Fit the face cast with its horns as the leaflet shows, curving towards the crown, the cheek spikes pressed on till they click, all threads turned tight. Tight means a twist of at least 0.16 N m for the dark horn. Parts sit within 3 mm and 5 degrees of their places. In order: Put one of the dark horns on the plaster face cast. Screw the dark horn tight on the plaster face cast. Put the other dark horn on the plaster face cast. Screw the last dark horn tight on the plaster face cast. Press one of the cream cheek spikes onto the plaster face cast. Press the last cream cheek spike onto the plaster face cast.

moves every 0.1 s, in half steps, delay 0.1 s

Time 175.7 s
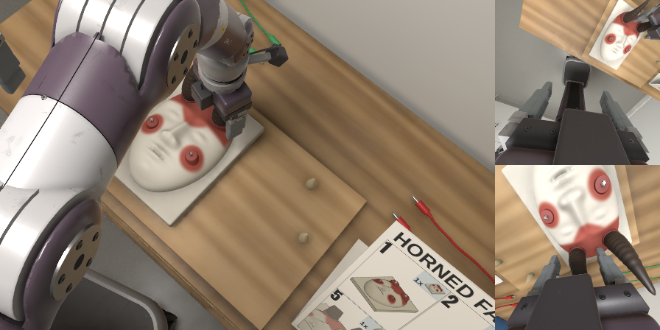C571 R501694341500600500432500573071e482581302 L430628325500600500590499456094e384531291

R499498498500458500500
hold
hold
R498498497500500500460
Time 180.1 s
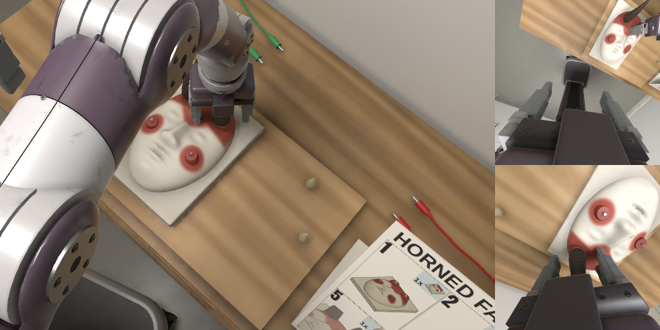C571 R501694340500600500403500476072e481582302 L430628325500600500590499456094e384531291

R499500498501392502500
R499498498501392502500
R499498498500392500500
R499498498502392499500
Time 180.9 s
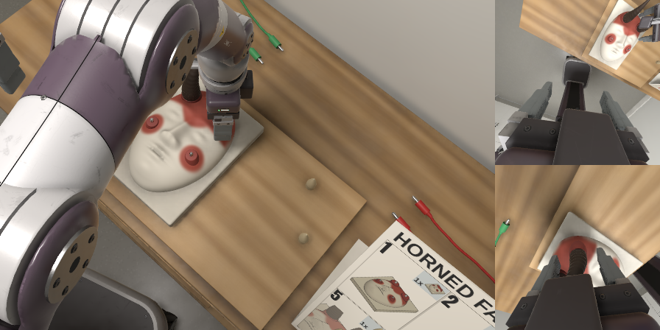C571 R501694341500600500523500403072e481582302 L430628324500600499590500456094e384531291

R499500498501392502500
R499500498500392500500
R499498498500392500500
R499498498500400500500
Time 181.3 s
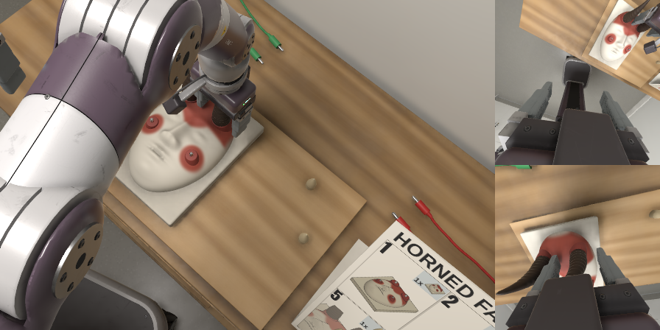C571 R501695341500600500585500447072e482582303 L430628325500600500590499456094e384531291

R499498498502436499500
R499498498502476499500
R499498498500496500500
hold
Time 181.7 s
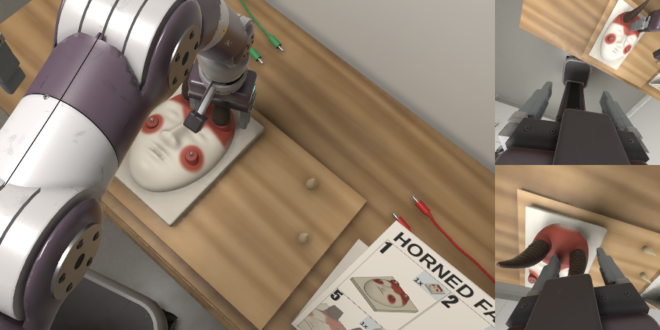C571 R502695341500600500596500473072e482582303 L430628325500600500590499456094e384531291

hold
R498498497500496500471
R498498497500490500460
R498498497500492500460
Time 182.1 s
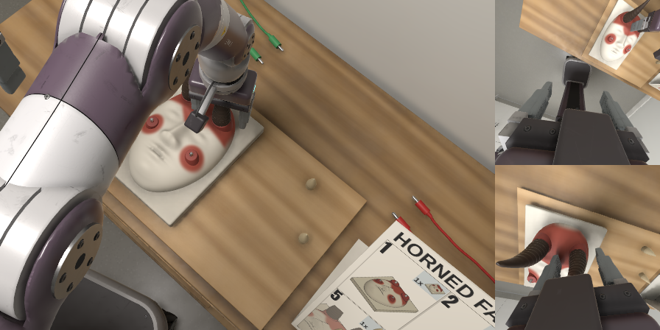C571 R501695340500600500597500476036e482582303 L430628325500600500590499456094e384531291

R499498498500498500464
R499498498500500500500
R499498498500504500500
R499498498500526500500
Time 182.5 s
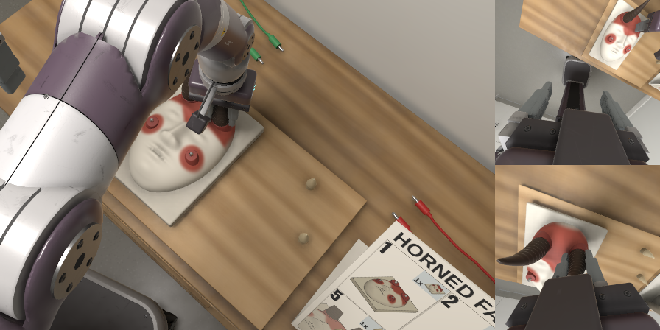C571 R501695340500600500597500477030e482582303 L430628325500600500590499456094e384531291

R499498498500550500500
R499498498500562500500
R499498498500564500500
R499498498500564500500
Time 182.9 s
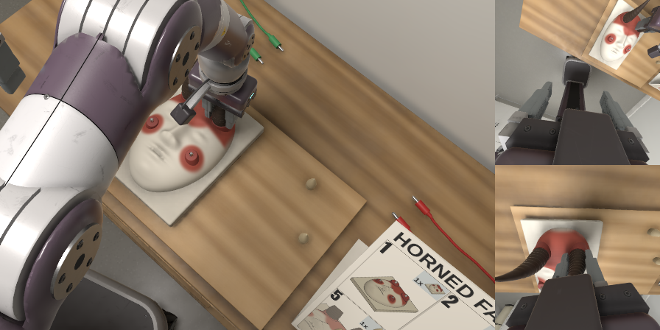C571 R501695340500600500580500440030e482582302 L430628325500600500590499456094e384531291

R499498498500560500500
R499498498500550500500
R497498500499536498500
R497498500499518498500
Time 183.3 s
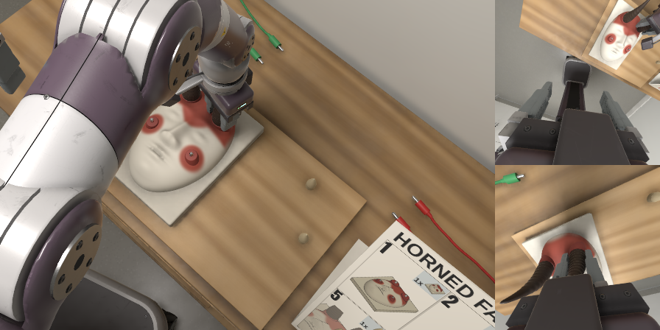C571 R502695340500600500554500416030e482582302 L430628325500600500590499456094e384531291

R497498500500506500500
hold
hold
R499498498500458500500
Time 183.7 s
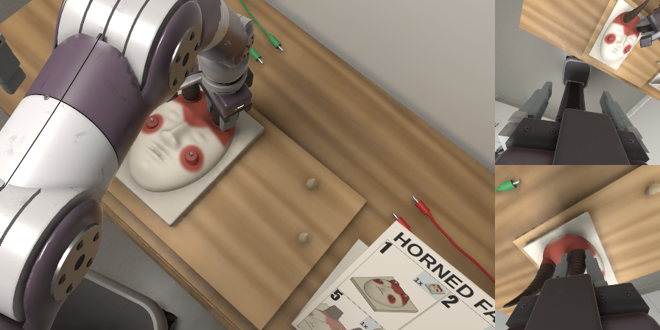C571 R502695340500600500551500414030e482582302 L430628324500600500590500456094e384531291

R499498498500416500500
R499498498500396500500
R497498500500394500500
R499498498500394500500
